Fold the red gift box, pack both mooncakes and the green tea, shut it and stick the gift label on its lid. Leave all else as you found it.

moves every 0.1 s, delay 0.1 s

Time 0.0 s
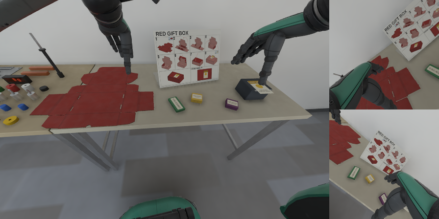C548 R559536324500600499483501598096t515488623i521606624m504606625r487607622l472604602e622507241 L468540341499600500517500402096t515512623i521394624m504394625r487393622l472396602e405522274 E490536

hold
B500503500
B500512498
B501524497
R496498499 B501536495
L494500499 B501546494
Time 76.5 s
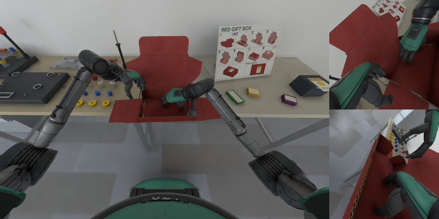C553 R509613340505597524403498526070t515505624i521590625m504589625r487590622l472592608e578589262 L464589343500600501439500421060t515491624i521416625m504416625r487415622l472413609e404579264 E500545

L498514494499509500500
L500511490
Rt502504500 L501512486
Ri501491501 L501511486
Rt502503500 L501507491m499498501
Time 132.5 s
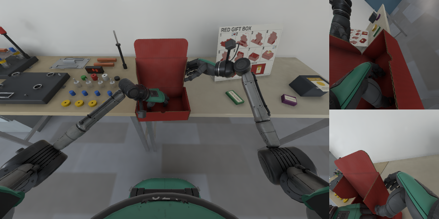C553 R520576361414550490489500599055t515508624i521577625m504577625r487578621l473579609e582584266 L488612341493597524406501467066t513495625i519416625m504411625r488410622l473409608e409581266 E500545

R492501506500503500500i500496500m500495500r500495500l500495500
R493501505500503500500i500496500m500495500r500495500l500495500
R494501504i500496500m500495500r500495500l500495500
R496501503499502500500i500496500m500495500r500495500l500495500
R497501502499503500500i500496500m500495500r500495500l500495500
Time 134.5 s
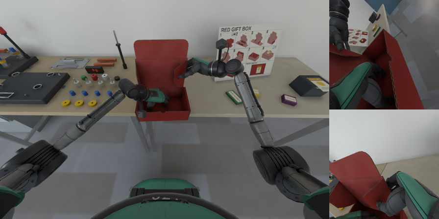C553 R516575362413550496496500600015t515525623i520554624m504554624r487554621l473554609e580585266 L488612341493597524406501467066t513495625i519416625m504411625r488410622l473409608e409581266 E500545

Rt500512497i499486495m500490497r500499500l500495500
Ri500488496m500492498
Rt499509498i500490497m501493499
Rt500512497i500489496m501493498r500499500
Rt499508499i499493498m500496499r501500500
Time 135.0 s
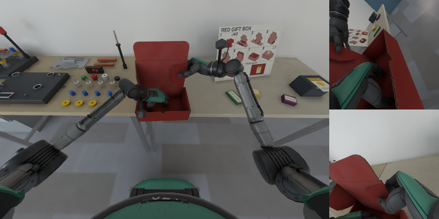C553 R516575363413550496496500600003t515528623i521546624m504547624r487552621l473549609e580585266 L488612341493597524406501467066t513495625i519416625m504411625r488410622l473409608e410581266 E500545

Rm500496498
Rt499509498i497495498
Rt499513497i498492497m501495498
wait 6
Rt499514497m500494497r499500500
Rt500516496i500491496m500493496
Rt500518495i500490496
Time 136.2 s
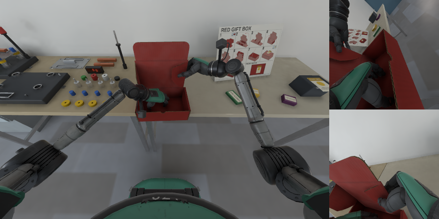C553 R516575363413550496496500600003t515528624i521546624m505546625r488551621l473549609e580585266 L488612341493597524406501467066t513495625i519416625m504411625r488410622l473409608e409581266 E500545

Rt500519494r500499500
Rt499513497i497495498m500494497
Rt499516495
Rt499519495i497495498
Rt500520494i498492496m501493496r500499500
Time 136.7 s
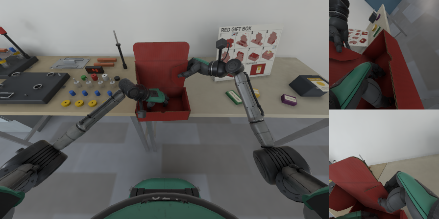C553 R516575362413550496496500600003t514528624i521545624m503546625r488551621l473549609e580585266 L488612341493597524406501467066t513495625i519416625m504411625r488410622l473409608e409581266 E500545

Rt500515496i499493497m501495497
Rt500505499i499497499m501498499
Rt500499500i500501500m501500500r500501500l500501500
Rt500498500m500501500r500502500l500502500
Rt500498500i500502501m500502500r500503500l500503500
Rt500498500i500504501m500503500r500504500l500503500
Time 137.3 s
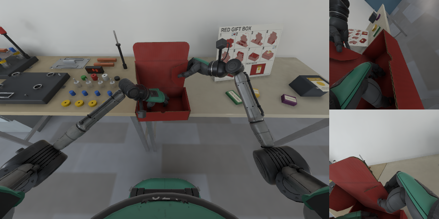C553 R516575363413550496496500600007t515524625i521546624m503547625r488552621l473551609e580585266 L488612341493597524406501467066t513495625i519416625m504411625r488410622l473409608e409581266 E500545

Rt500496499i500505500m500507500r500508500l500505500
Rt500492499i501522500m500514500r500512500l500517500
Rt501487499i501529498m500518500r500515501l499516500
Rt501482499i500530498m500518500r500517501l498520500
Rt501479498i499520500m500517500r500518501l499519500
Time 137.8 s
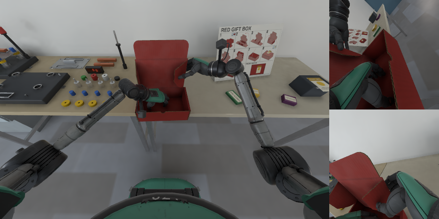C553 R516575362413550496496500600047t515509624i522575623m504567625r488570622l472571610e580585266 L488612341493597524406501467066t513495625i519416625m504411625r488410622l473409608e409581266 E500545

Rt501482498i499509501m500516500r500515500l501513500
Rt502489499i500503502m500512500
Rt501496500i500500501l501504500
Rt503500501
Rt502503501
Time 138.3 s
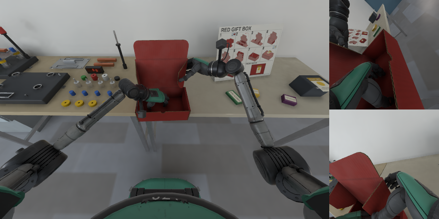C553 R516575362413550496496500600078t516492622i521585625m503584625r488585622l473587610e580585266 L488612341493597524406501467066t513495625i519416625m504411625r488410622l473409608e409581266 E500545

Rt500505501
Rt499507501
Rt499507501
Rt499506501
Rt499505500
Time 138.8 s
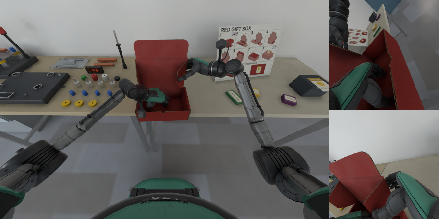C553 R516575362413550496496500600071t516499624i521585625m503584625r488585622l473587610e580585266 L488612341493597524406501467066t513495625i519416625m504411625r488410622l473409608e409581266 E500545

Rt498504500
Rt498504500
Rt499503501
hold
hold
hold
